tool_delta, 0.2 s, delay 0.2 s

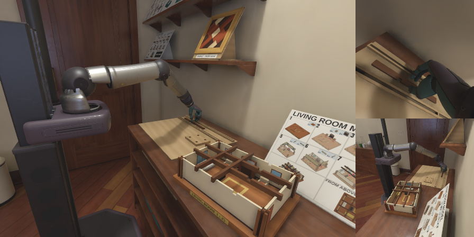R 131 420 1216, 0 100 0, 88 0 48, 17, tips 15 31 125, 24 63 125, 7 63 126, -10 40 66, -21 39 60. Base. Camera 460, 1 32 95, 100 -2 0

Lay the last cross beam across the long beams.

R501500486500501501499t500501500i500500500m500500500r500500500l500500500 B500500500
